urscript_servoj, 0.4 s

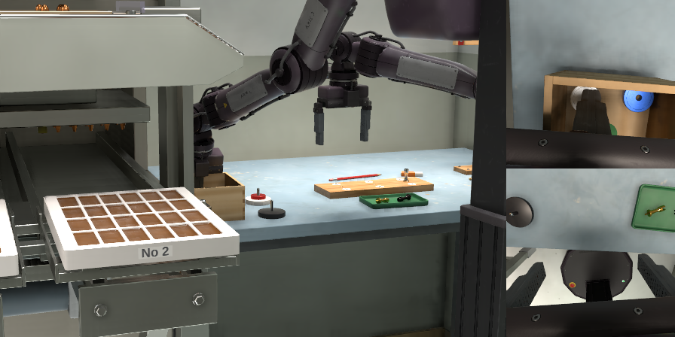R joints 11 -6 -33 93 5 -105 29, 443 8 962, 0 0 -100, 0 -100 0, 110. L joints 33 0 17 39 6 -58 -30, 633 295 808, 25 -4 -97, -17 -98 -1, 0. Torso joints 885. Camera -1182 1053 1272, 88 -44 -20, -45 -89 0
servoj([0.1957, -0.0997, -0.5831, 1.6170, 0.0921, -1.8355, 0.5006]) # right
rq_move(0) # right
servoj([0.5831, 0.0066, 0.2897, 0.6805, 0.0963, -1.0085, -0.5272]) # left
rq_move(255) # left
set_torso([0.885])

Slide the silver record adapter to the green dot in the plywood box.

servoj([0.1966, -0.1002, -0.5834, 1.6172, 0.0921, -1.8368, 0.5009]) # right
servoj([0.5656, -0.0005, 0.2216, 0.7000, 0.1585, -1.1146, -0.5146]) # left
